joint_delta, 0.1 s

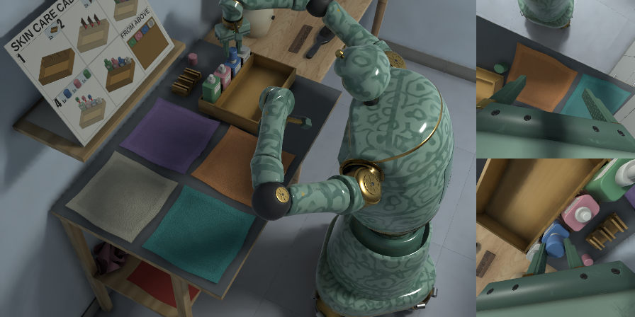R joints 133 32 -105 66 -110 116 -141, 667 -254 141, 0 1 -100, 71 70 1, 33. L joints 147 45 -93 126 163 -114 119, 406 162 187, 0 0 -100, 0 100 0, 110. Torso joints 124. Base. Camera 196 1164 1481, 18 -58 -79, -95 -31 1

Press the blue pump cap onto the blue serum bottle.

R494504502507499492507490 B500500500
